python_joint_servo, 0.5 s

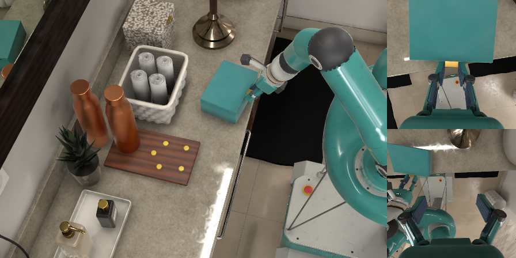R joints -5 19 83 -20 80 9, 488 -253 310, 0 0 -100, 0 -100 0, 96. L joints -36 46 121 -93 26 110, 456 -46 75, 44 -9 -89, -20 -98 0, 28. Torso joints 520. Camera 318 897 1385, 18 -50 -85, -96 -27 -4
right.servo_j([-0.096, 0.336, 1.455, -0.353, 1.398, 0.166])
right.gripper.move(0.096)
left.servo_j([-0.629, 0.800, 2.116, -1.624, 0.454, 1.923])
left.gripper.move(0.028)
torso.move(0.520)

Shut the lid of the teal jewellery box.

left.servo_j([-0.627, 0.802, 2.108, -1.595, 0.452, 1.901])
left.gripper.move(0.043)
